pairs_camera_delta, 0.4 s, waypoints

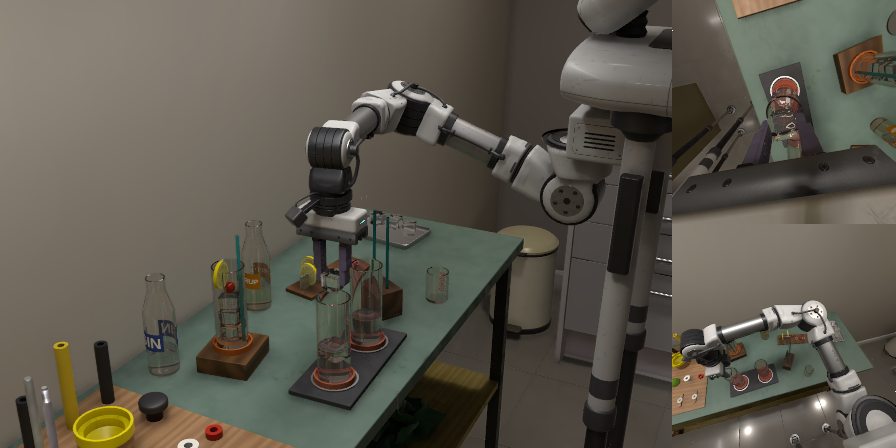R -5 86 1429, 2 93 37, -88 -16 44, 33. Base. Camera 1701, -1 -92 -39

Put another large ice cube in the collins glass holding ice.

position x=+0 y=+13 z=+5 rotation rx=+0.2 ry=+0.6 rz=+0.2 grip=-8 | base forward=+0 left=+0 turn_left=+0.0
